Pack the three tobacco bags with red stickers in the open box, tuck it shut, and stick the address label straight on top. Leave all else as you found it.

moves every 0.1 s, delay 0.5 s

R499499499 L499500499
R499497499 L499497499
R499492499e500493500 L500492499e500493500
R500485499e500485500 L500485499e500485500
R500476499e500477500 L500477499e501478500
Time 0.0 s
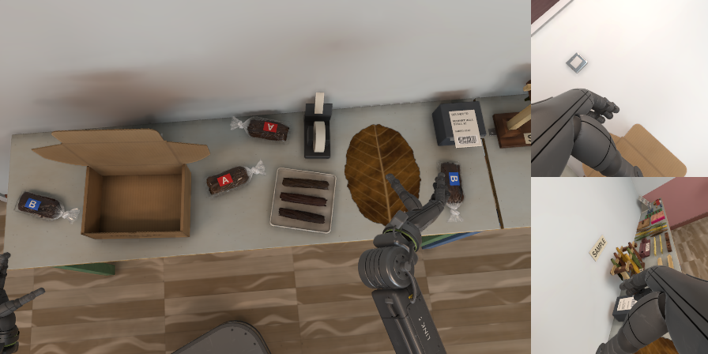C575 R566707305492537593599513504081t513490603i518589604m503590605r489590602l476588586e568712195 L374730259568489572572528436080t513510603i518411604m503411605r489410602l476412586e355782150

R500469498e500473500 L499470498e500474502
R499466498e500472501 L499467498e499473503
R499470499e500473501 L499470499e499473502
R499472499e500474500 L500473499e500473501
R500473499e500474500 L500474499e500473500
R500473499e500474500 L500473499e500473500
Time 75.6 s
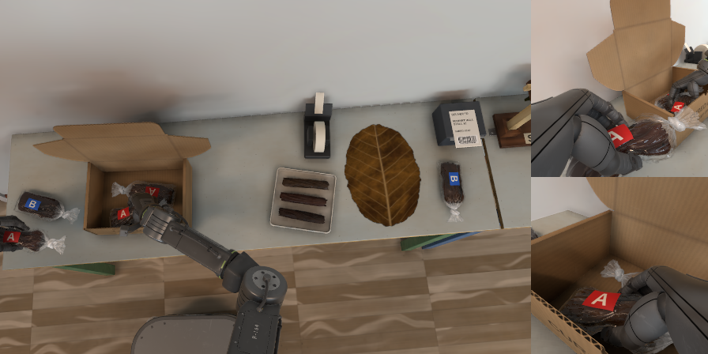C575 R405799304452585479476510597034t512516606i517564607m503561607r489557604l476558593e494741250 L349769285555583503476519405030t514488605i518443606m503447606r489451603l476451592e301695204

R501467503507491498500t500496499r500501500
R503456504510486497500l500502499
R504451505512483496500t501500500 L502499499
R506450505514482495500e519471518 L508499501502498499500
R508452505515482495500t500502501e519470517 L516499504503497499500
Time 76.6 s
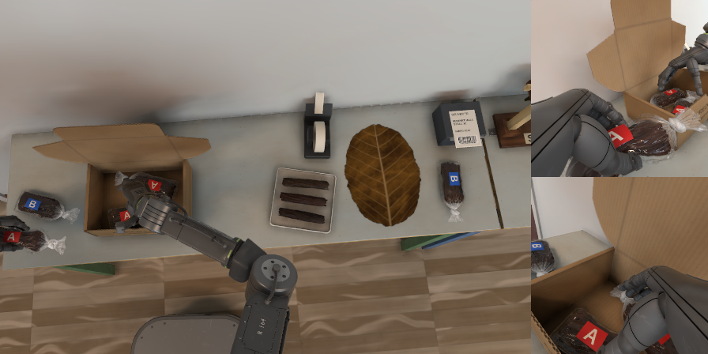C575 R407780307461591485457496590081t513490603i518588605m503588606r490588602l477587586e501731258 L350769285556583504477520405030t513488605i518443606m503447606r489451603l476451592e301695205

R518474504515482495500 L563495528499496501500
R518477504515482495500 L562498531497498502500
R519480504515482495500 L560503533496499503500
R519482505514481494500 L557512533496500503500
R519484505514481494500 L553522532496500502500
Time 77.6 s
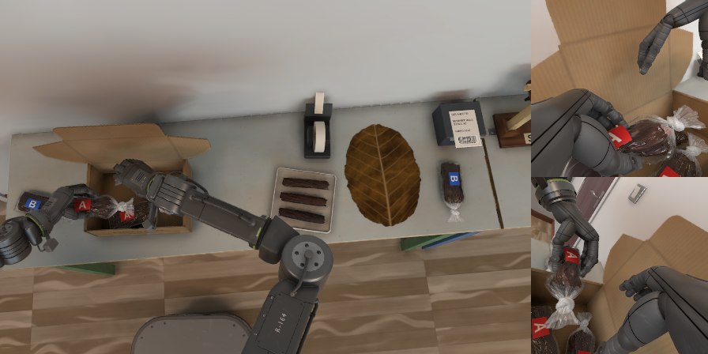C575 R419756313476596510416474548081t512491604i518588605m503588606r490588602l477587586e516710263 L394770308554583513488522403030t514488605i518443606m503447606r489451603l476451592e317712236

R516489505513481494500 L501525500
R512491504509486496500 L500516499
hold
hold
hold
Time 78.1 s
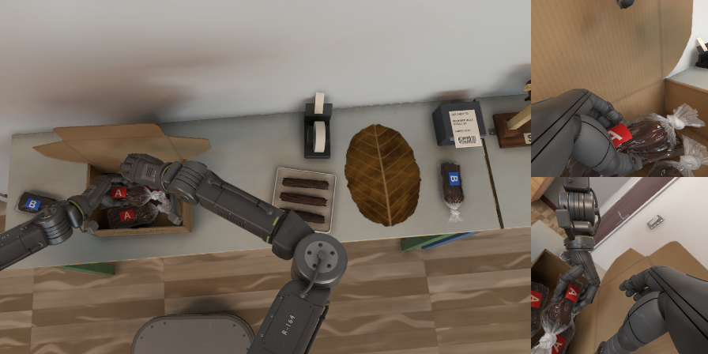C575 R427751316478595523405473518081t512491604i518588605m503588606r490588602l477587586e520705262 L405787316554583510487520403030t514488605i518443606m503447606r489451603l476451592e329725242

L499499499
hold
hold
hold
hold
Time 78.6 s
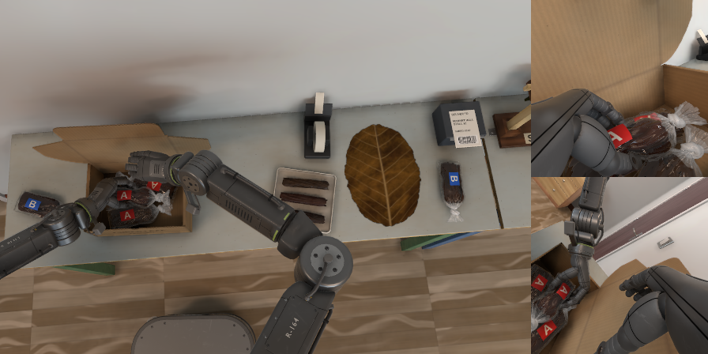C575 R431748318477593529403476501081t512491604i518588605m503588606r490588602l477587586e521705262 L405792316554583510488520403030t513488605i518443606m503447606r489451603l476451592e331728241

hold
hold
hold
hold
hold
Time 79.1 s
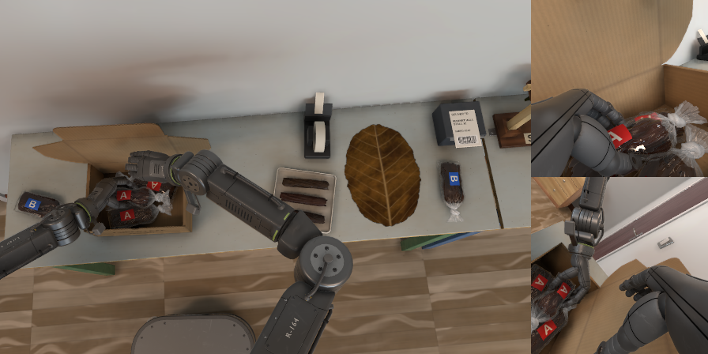C575 R431748318478593529403476501081t512491604i518588605m503588606r490588602l477587586e521705262 L405792316554583510488520403030t514488605i518443606m503447606r489451603l476451592e331728241

hold
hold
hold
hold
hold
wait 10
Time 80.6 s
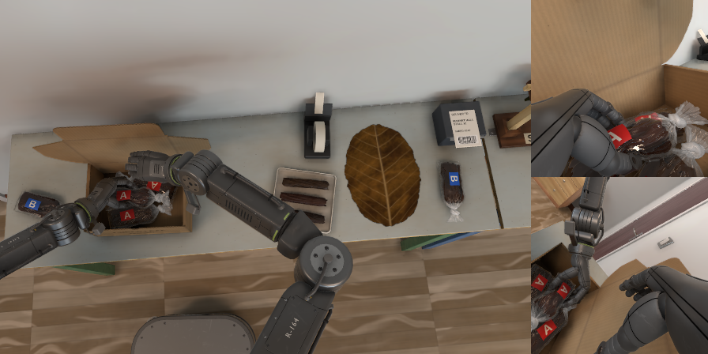C575 R431748318478593529403476501081t512491604i518588605m503588606r490588602l477587586e521705262 L405792316554583510488520403030t513488605i518443606m503447606r489451603l476451592e331728241

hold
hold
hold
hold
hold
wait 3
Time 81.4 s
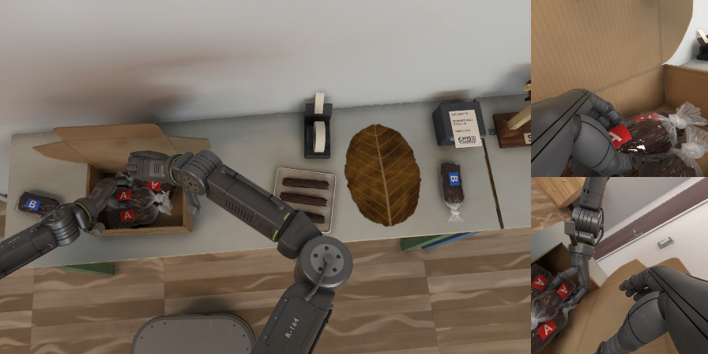C575 R431748318478593529403476501081t512491604i518588605m503588606r490588602l477587586e521705262 L405792316554583510488520403030t514488605i518443606m503447606r489451603l476451592e331728241

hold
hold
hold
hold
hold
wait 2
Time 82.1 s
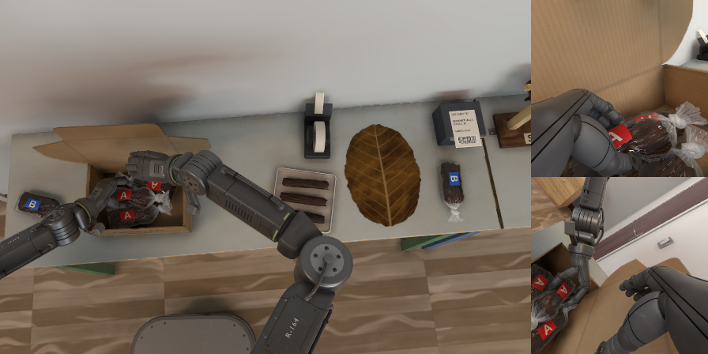C575 R431748318478593529403476501081t512491604i518588605m503588606r490588602l477587586e521705262 L405792316554583510488520403030t514488605i518443606m503447606r489451603l476451592e331728241

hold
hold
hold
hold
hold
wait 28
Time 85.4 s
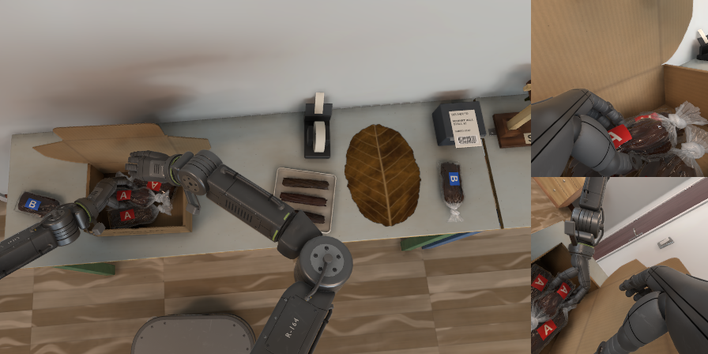C575 R431748318478593529403476501081t512491604i518588605m503588606r490588602l477587586e521705262 L405792316554583510488520403030t514488605i518443606m503447606r489451603l476451592e331728241

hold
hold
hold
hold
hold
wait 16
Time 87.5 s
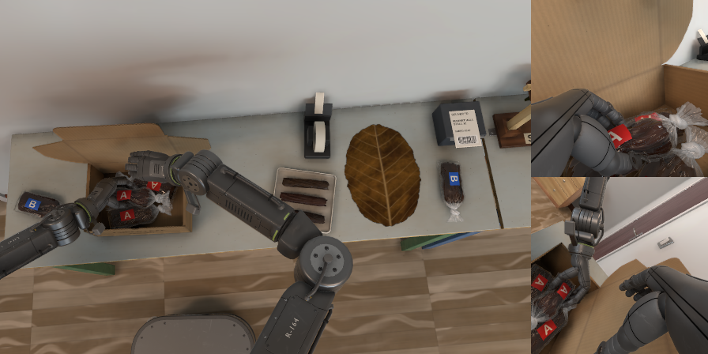C575 R431748318478593529403476501081t512491604i518588605m503588606r490588602l477587586e521705262 L405792316554583510488520403030t514488605i518443606m503447606r489451603l476451592e331728241

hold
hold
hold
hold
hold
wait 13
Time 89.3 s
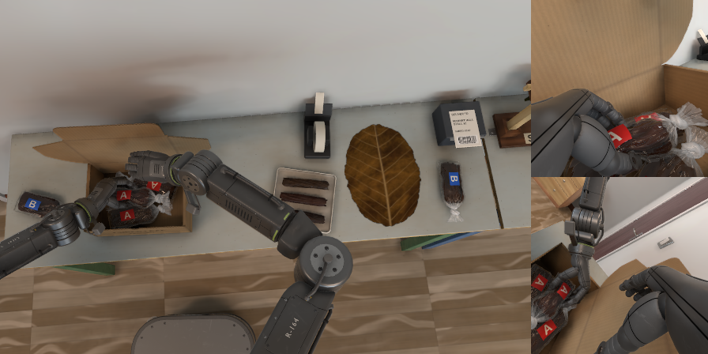C575 R431748318478593529403476501081t512491604i518588605m503588606r490588602l477587586e521705262 L405792316554583510488520403030t514488605i518443606m503447606r489451603l476451592e331728241

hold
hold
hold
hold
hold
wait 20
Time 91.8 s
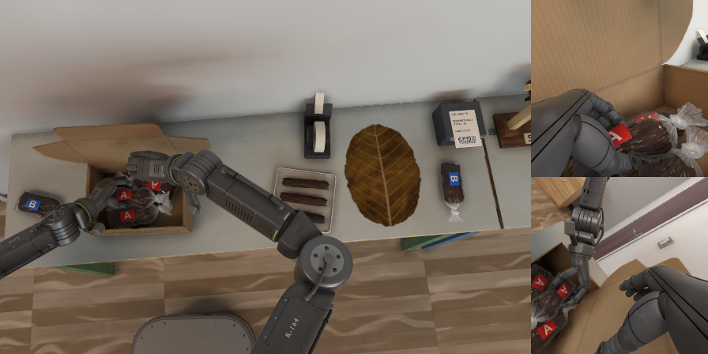C575 R431748318478593529403476501081t512491604i518588605m503588606r490588602l477587586e521705262 L405792316554583510488520403030t514488605i518443606m503447606r489451603l476451592e331728241

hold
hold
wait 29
R503498501504495498500t500498500i500501500m500502500r500502500l500501499 L500499498t499491499i500503499m501502499r501502500l501500500
R506496503508489497500 L500499497t499500501i500494502m500491502r500491502l499490501
R509494506510485496500 L500498495t499514500i500479501m500476502r500472502l498477500
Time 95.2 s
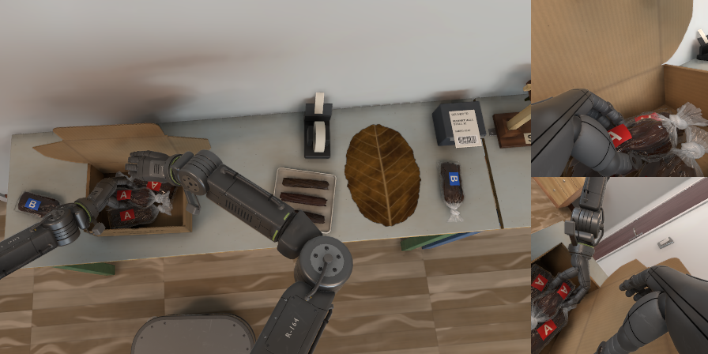C575 R431748318478593529403476501081t512491604i518588605m503588606r490588602l477587586e521705262 L405792316554583510488520403030t514488605i518443606m503447606r489451603l476451592e331728241

R512492508511483495500 L499497494t499520498i499474499m500472500r501468500l499470496
R514491509511483495500 L499495493t500518497i499475496m501472497r501476498l502472492
R515490510511482495500e497498502 L499491493501501500500t500510498i500486497m501484497r501486497l502484494
R517489511511482496500e496496504 L499484494506504503500i500495498m500493498r500492498l502493496
R518488513511482496500 L498477495511507505500
R519486514511483496500 L496475496516509508500r500498499
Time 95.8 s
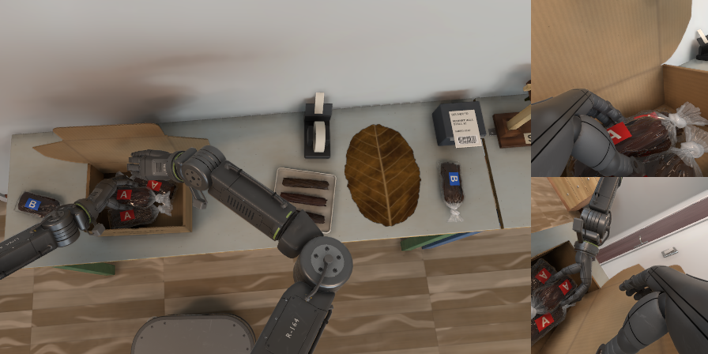C575 R433747321476591535403481485081t512490603i518588605m503589606r490590602l477585587e521706262 L405792315554583511488520403063t513501606i518424607m503425608r489425606l474429593e330728240

R519487516511483496500 L495476495518510509500
R516493518510484496500 L493479495520509509500
R512499519509486496500 L492482495521509508500
R507502514506491497500 L490484495522509508500
L489484496522509508500
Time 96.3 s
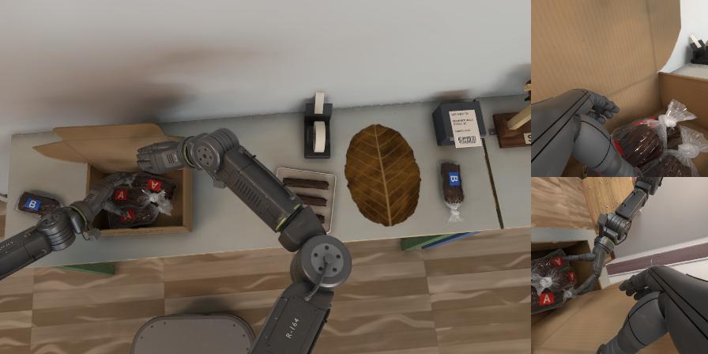C575 R440742326471586543410490458081t512490603i518588605m503590606r490590602l477585587e520705263 L404785313550585516481529406080t513510603i518411604m503410605r490410602l477412586e327726238

L488485496521509508500
R501499499 L489485497521510508500
L488485498520511508500
L487485499520512508500
L486484500519512508500
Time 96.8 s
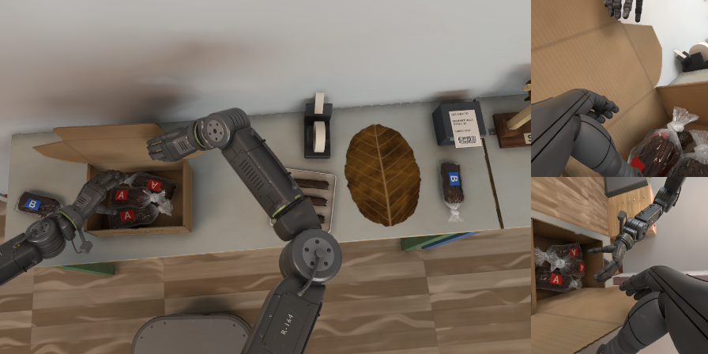C575 R444741333467582546418499443081t512490603i518588605m503590606r490590602l477585587e515704265 L400778312542584534464550422080t513511603i518411604m503410605r490410602l477412586e322728230

L485483501518513509500
L485482503517514509500
L485481504516516510500e497498498
L485480505514517510500
L485479506513517511500
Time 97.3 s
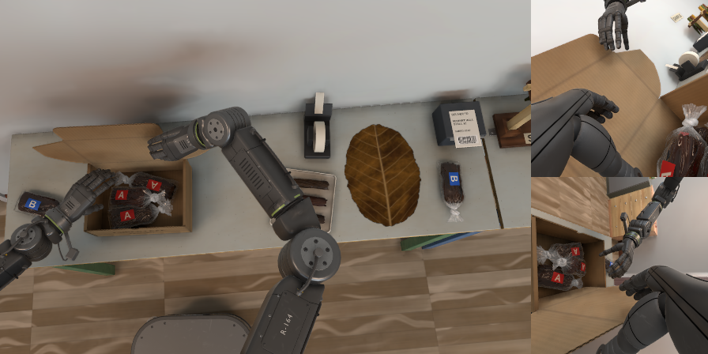C575 R444741333467582547418500443081t512490603i518588605m503590606r490590602l477585587e515704266 L395771312539577551446564445080t513511603i518411604m503410605r490410602l477412586e321732222

L485478507511517512500
L486477507510518513500
L486477508509518514500
L487476509507518515500
L488476510506518515500
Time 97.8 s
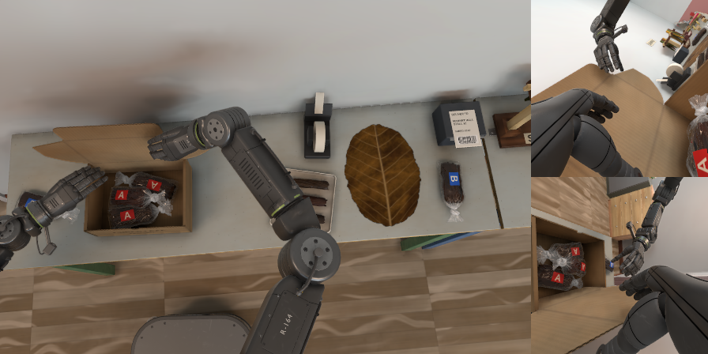C575 R444741333467582547418500443081t512490603i518588605m503590606r490590602l477585587e515704266 L389763314540570558427563474080t513511603i518411604m503410605r490410602l477412586e319730221

L489476510505518516500
L490476510505517516500
L491476510504517517500
L492477511504517517500
L493478511504516518500
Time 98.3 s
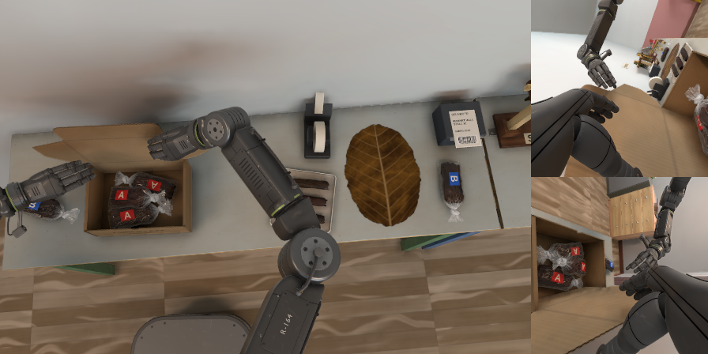C575 R444741333467582547418500443081t512490603i518588605m503590606r490590602l477585587e515704265 L383754318541572556412548502080t513511603i518411604m503410605r490410602l477412586e317721228

L493479512505516518500
L495482513505516518500
L496487516506515517500
L497494518506513515500
L498497514505509510500
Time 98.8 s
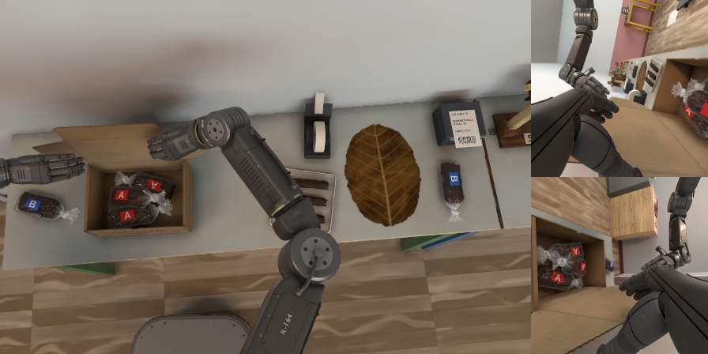C575 R444741333467582547418500443081t512490603i518588605m503590606r490590602l477585587e515704265 L379745322536578551407525527080t513511603i518411604m503410605r490410602l477412586e319712238

hold
L500499501501502502500
hold
hold
hold
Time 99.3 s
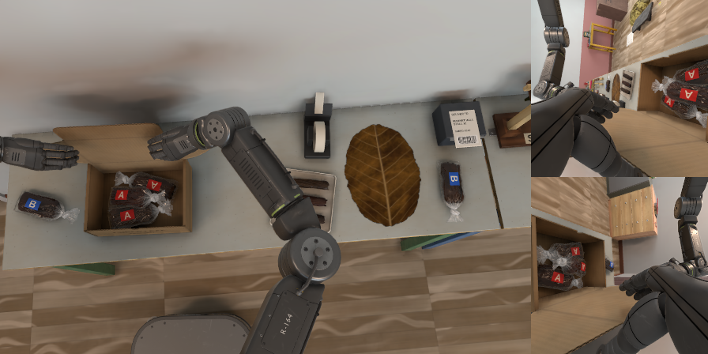C575 R444741334467582547418500443081t512490603i518588605m503590606r490590602l477585587e515704265 L377741329528582550411502546080t513511603i518411604m503410605r490410602l477412586e325706249

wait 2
R500499499
hold
L500499499
hold
R501499499
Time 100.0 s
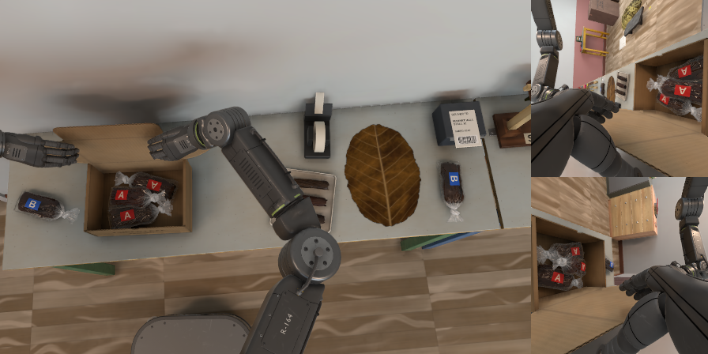C575 R444741334467582547418500443081t512490603i518588605m503590606r490590602l477585587e515704265 L376741330528582550412500548080t513511603i518411604m503410605r490410602l477412586e326706250

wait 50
Li501500500r500502501
Lm501500500r500518500l500508504
Li502500500r501547486l503533505
Lm502500500r502551464l506552487
Lr501532459l505543465
Lr501510471l503520464
Ll500502480
Ll500500494
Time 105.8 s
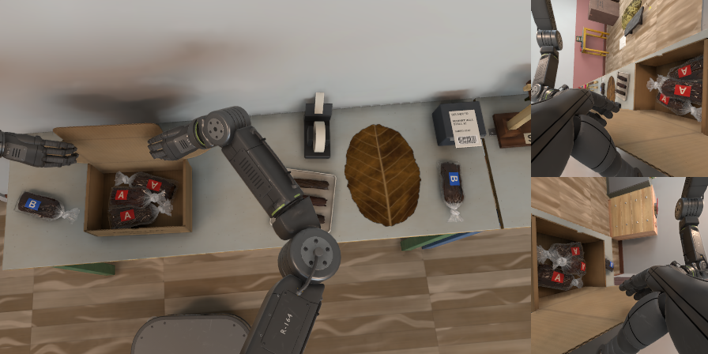C575 R444741334467582547418500443081t512490603i518588605m503590606r490590602l477585587e515704266 L376741330528582550412500548080t513511603i519411604m504410605r490435601l477425591e326706250

Lr500500498
Ll501500498
Lr500500498
hold
Ri501502500r500493501l499501500 Lr500499499l500500499
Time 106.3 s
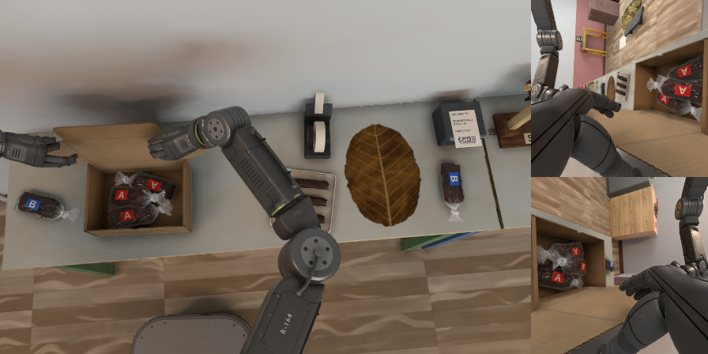C575 R444741334467582547418500443081t512490603i518588605m503590606r490590602l477585587e515704266 L376741330528582550412500548080t513511603i520411604m505410605r491467558l482468553e326706250

Ri502502500m501500500r500464495l501482505 Ll500500499
Rm502500500r501446472l504456496
Rr502457456l506450472
Rr502482462l504469461
Rr501497483l501492470
Rr500500497l500500489
Rr500500498l501500497
Rr500500498l501500498
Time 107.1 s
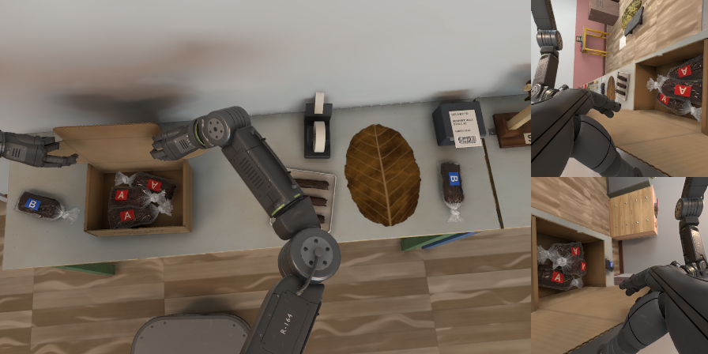C575 R444741334467582547418500443081t512490603i519588605m505589606r491542585l480551589e515704266 L376741330528582550412500548080t513511603i520411604m505410605r492466556l482468551e326706250

hold
Rt500501500i501499500m500499499r500500498l500501498 Lt500496501i500503501m500502500
R501503505500499500500t500506501i501493500m500493499 L499503505500501500500t500489501i500512501m500507500
R503507514500497500500t500511501i500489500m500488500 L497508513500502500500t500484501i500516501m500512500e516496515
R504515516500495500500t500515501i500491500m500487501 L495515515500504500500t500487500i500513500m500512500e519494517
R504520512500494500500t500505501i500501500m500499501 L495520512500505500500t500495500i500505500m500511500e519495516
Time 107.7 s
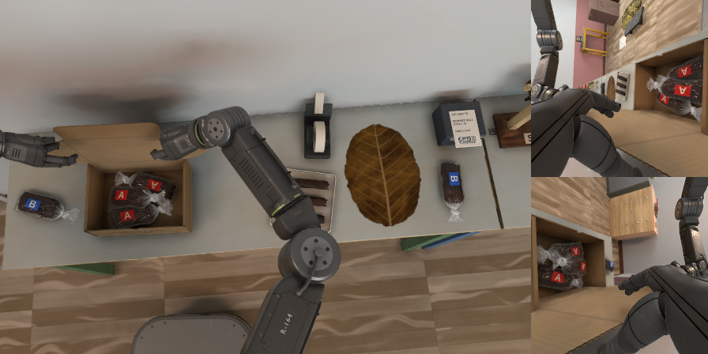C575 R444741334467582547418500443081t512490603i519588605m505589606r492533557l483532551e515704266 L376741330528582550412500548080t513511603i520411604m505410605r491466556l482468551e326706250

R503519505t500506500i500498500m500497500r500500499 L496518506501505501500t500497500i500502500m500505500e514498511
R502511501501498500500t500503500m500496500r500501500 Lt500499500m500503500
R502504498501499500500t500502499m500496499 Lm500502500
R501500498t500502500i500496500m500496500 L501500498500500500500
Rt500504500i500498500
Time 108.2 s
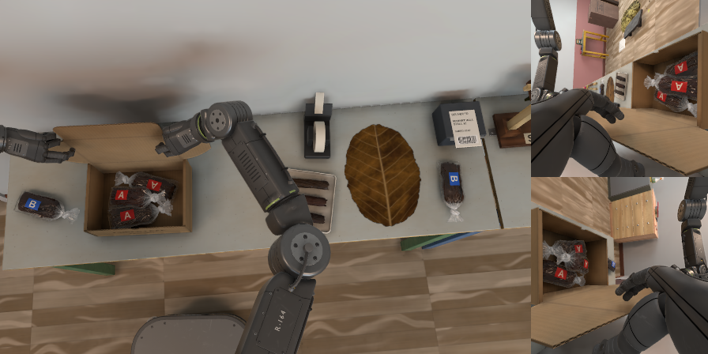C575 R445745338465582545421499439061t513503605i520577606m505577606r492533555l482533550e509705268 L375745334530582549414501551055t513494604i520428605m505424605r491466556l482468551e330705254

Rt499500500i500501500m500499500
R500500499500501500500t500498500i500501500m500501500 L500500499500499500500t500501500i500499500m500498500
R500500499500502500500 L501500499500498500500
R500501498500505500500 L501501498500495500500
R499501496500510500500r500499500 L502501496500490500500t500501500
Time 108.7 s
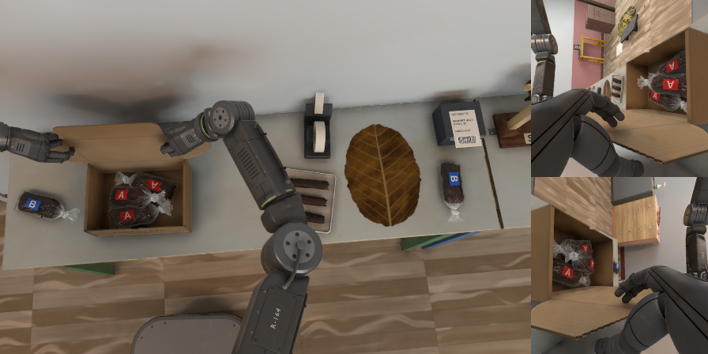C575 R445748339464582545422500437053t513507605i520573606m505572605r492534555l482533550e507706268 L374748334531582549415500553052t513493604i520428605m505428605r491466556l482468551e332705255

R499500494500516500500 L502500494500484500500
R499499491500520500500e524499489 L502499491500480500500
R498499490500523500500 L503498489500477500500
R498499489500524500500 L503499489501476500500
R496499489501525500500 L504499490500475500500
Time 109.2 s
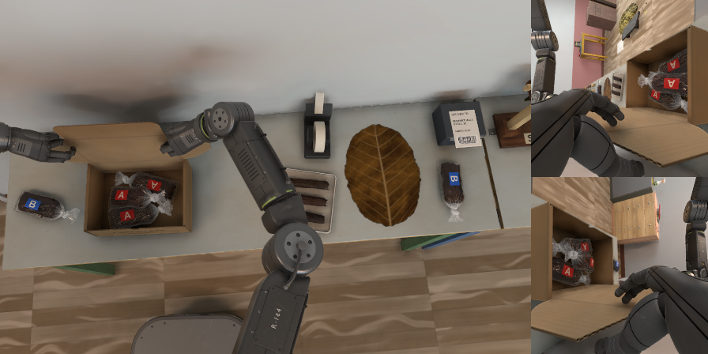C575 R445749339466582546419500441056t513505605i520574606m505573605r492534556l482533550e509707267 L375749335528582550413500549055t513494604i520427605m505426605r491466556l482468551e330705254

R495499490501525501500r500501500 L505500491500475500500
R494500491500525501500t501502500m500499500 L506500491500475500500
R493500491500525501500t502507500i500497500m499497500r500501499l500500499 L508500491500475499500
R492500491500525501500t503512500i500495500m499495500r500500497l500500498 L509499492501475499500
R491500492500526501500 L510499492500474499500t503498500
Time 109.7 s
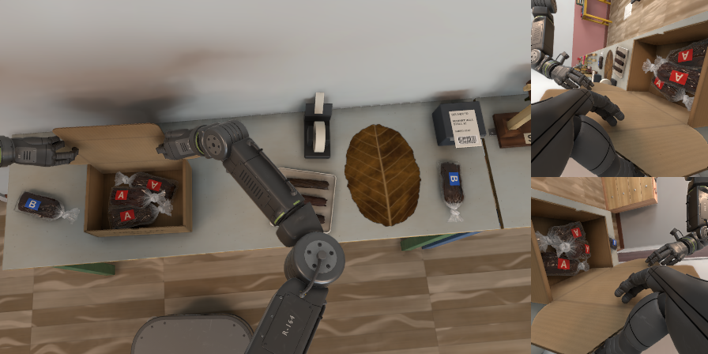C575 R445749336483582554405501470056t511505605i520574606m506574605r492533555l482533550e519705263 L375749332510582556402499519056t512495604i520427605m505426605r491466556l482468551e321704245

R489500492500525501500t502507500i500499500m499498500r500500498l501500498 L512499492500475499500m499499501
R484500491500522501500t502502500i500502500m500501500r500500498l500500498 L517500491500478499500t504497501
R479500489501518501500t502500500i500503500m500502500r500500498 L521500491501482500500t504496501m499498501
R475501489501512500500t502497500i500503500m500504500r500500503l500500503 L525500491501488500500
R474501491t502499501r500501503 L527501492t503494501e513519508
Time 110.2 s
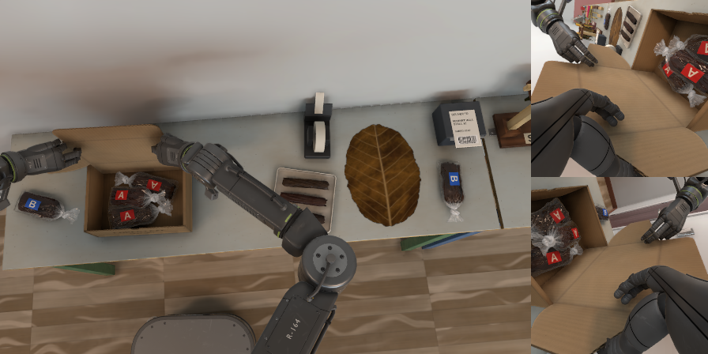C575 R444749332503582557400501504049t511508604i520570606m505570605r492534553l482533548e523702262 L377749328490582556401499484056t511497604i520427605m506428605r491466556l482468551e317700242

R476502494500503500500t502500501 L524502495t502493500m500500499e513518508
R480502496t503503501r500500502 L521503498t501493500e513517507
R483502499t503505501r500499501 L517502500e513513508
R489501500t503506501 L512500501500500500500e510512505
R503497501500499500500t503506500 L498496501500501500500e501509497
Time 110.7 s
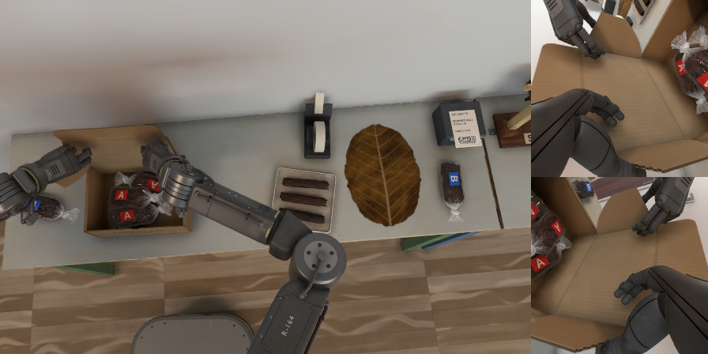C575 R436749328515582556404500527058t511502604i520573606m505572605r492534554l482533549e517706264 L385749325478582553408500462058t514497604i520427605m505426606r491466556l482468551e319703244

R517489500t502506500 L484489500e492504490
R526474498500498501500t502506500 L474474497500502500500
R528461497502497502500e527475491 L474462495502503498500t500496500
R522456498506494505500 L479456496506506495500
R516458500509490509500t500501500 L484459500510510491500t499499500
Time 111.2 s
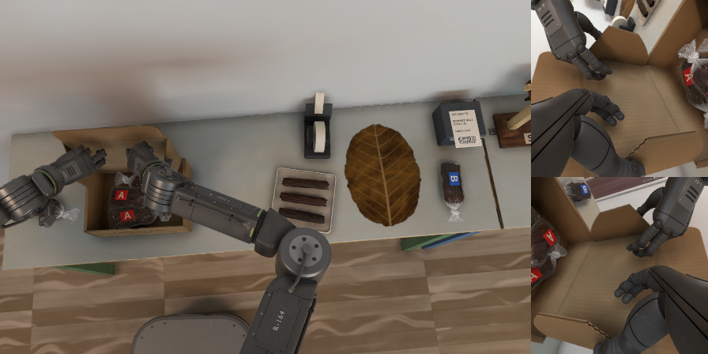C575 R430749328516582555404500528057t513503605i520573606m505573605r492534555l482533550e513707266 L391749325478582553408500461055t514495604i520427605m505426605r491466556l482468551e323708246

R511465503512488511500t499498500 L489465503513512489500t498503500
R509470506513487513500t498497500 L492470505514513488500t499504500
R507473506513487513500 L493472506514513488500
R507473506513486513500 L493473507514513488500
R506473507513486513500 L493473509514513488500
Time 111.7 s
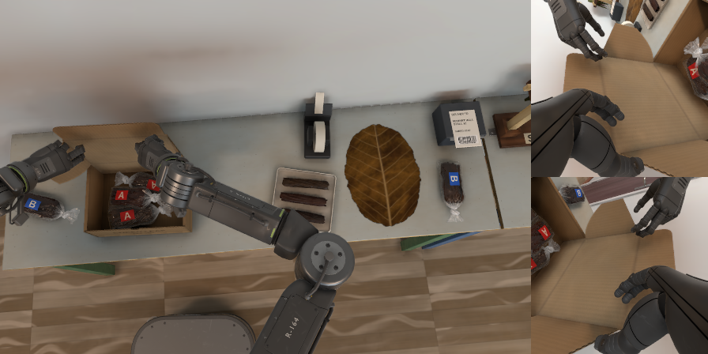C575 R439736328508579560402494521052t514509605i520573606m505573605r492534555l482533550e524700262 L382736324485580559406506468051t514491604i520427605m505426605r491466556l482468551e316704239

R506475513513487512500 L494475514514512488500
R506480526511491510500 L495480524512510490500
R505489534508495508500 L496489531508507493500
R502502531505497505500 L498502529505504496500
R501511516 L499511516
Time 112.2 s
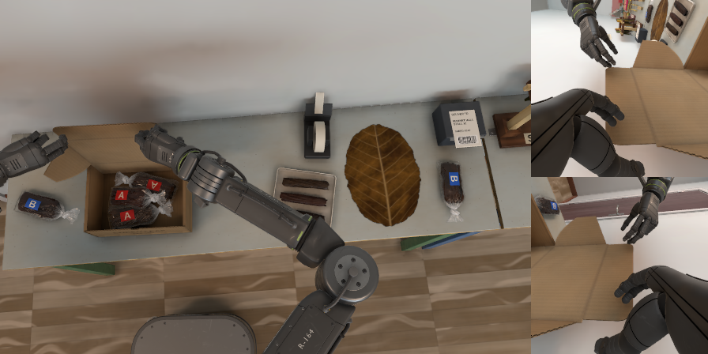C575 R441724331481567572403474498055t513506605i520573606m505573605r492534555l482533550e531696257 L380724328510567574404526489055t513494604i520427605m505426605r491466556l482468551e311702233

R502512489 L499513489
R502510465e519493485 L499510465
R503511450e526480481 L500511451
R502515447e525479481 L501515448
R501522450e520499479 L502522452
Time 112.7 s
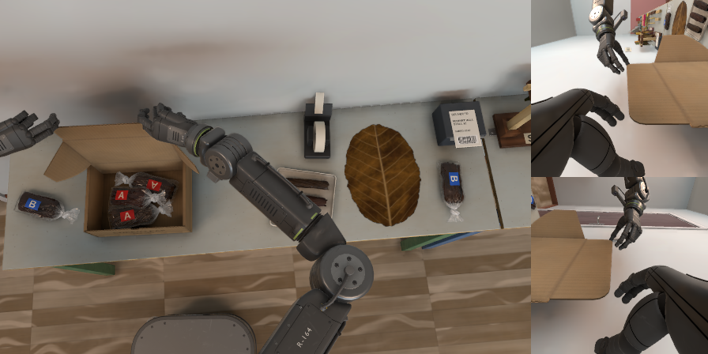C575 R442720343467557576407464487055t513506605i520573606m505573605r492534555l482533550e527702258 L378721338524557579407536502055t513494604i520427605m505426605r491466556l482468551e317709238

R499527455499499500500e515524476 L502527457i501501501
R499530460i501499500 L502530463i502502501
R500530467 L501531468
R500531475i502499500 L501531475i502502500
R498529484500498500500 L500529485500502500500i502502500
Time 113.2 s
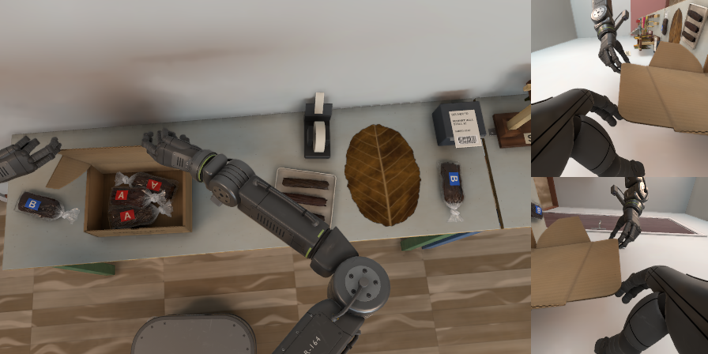C575 R444726326468556577408464487055t513506605i519574605m505573605r492534555l482533550e537698251 L378726322523556580407536502056t513494604i518425605m505426605r491466556l482468551e309708225

R498523493501494502500 L498523494500505499500
R501517501501492504500i502499500 L496517502501509497500i502502500
R507512508502490505500 L494513506502512495500
R511511512503487505500i502500500 L492512509503515494500i501503500
R512510510502486504500 L492511508503514494500
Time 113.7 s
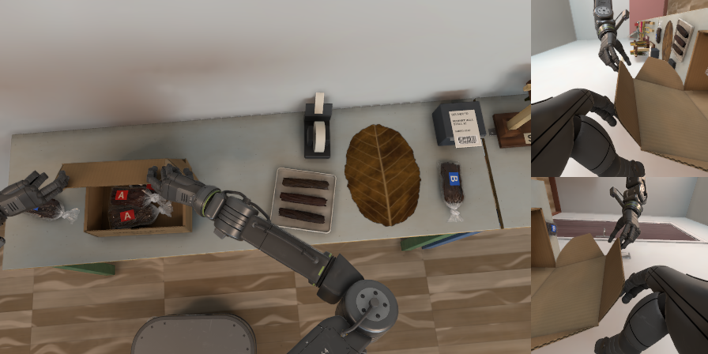C575 R444738313466556576408464486055t513506605i519573605m505573605r492534555l482533550e540710242 L379738310524556579407536503056t513494604i520426605m505426605r491466556l482468551e307711215

R508508505501489502500 L494508506502510496500i501506500
Li500507500
Ri500496500 Li500508500
Li500508501
Ri500495500 L500500500500500500500i500508501
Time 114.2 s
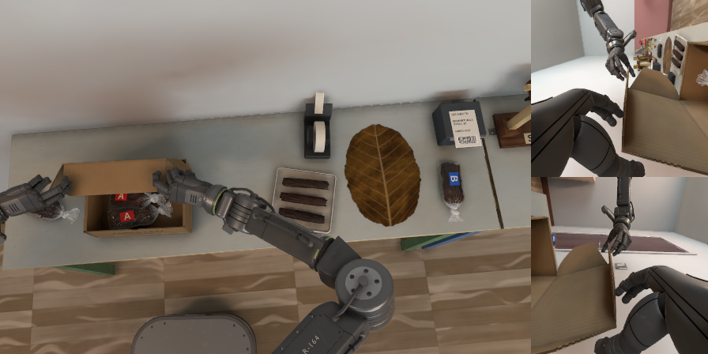C575 R445743316451550571414457471056t513506605i521575605m505573605r492534555l482533550e536692253 L377743311540552576411542519057t513494604i521423605m505426605r491466556l482468551e312722216

hold
R500500501t500498500i500497501m500502500 Lt500502500i500506500m501498500
R492500506500503503500 L508501508501498498500
R482500513501506506500 L518500516501495495500m500499500
R474500514501506505500 L526500517501495495500i500503500
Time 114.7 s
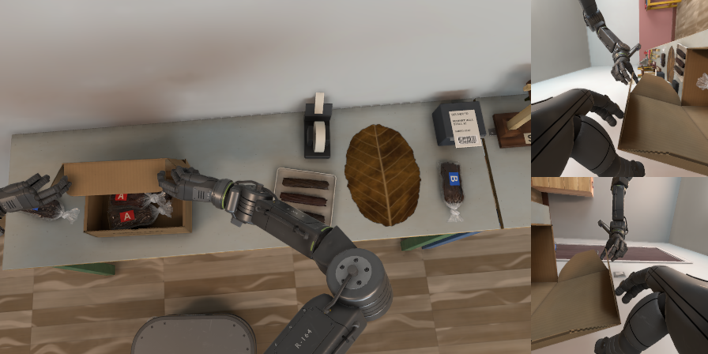C575 R446744316447550568416457467056t513506605i520575605m505573605r492534555l482533550e535690254 L377744312545550574413543523056t513495604i521425605m505426605r491466556l482468551e314724217

R472500511500505502500i500501500 L528501514500496498500i500500501
R476500505 L526500507
R479500501500501499500 L522500502i500499500
R486501496500499498500i501501499 L516501497500500502500t500497500i501499499
R492503492500498497500t502504500 L510504493500502503500i501498499
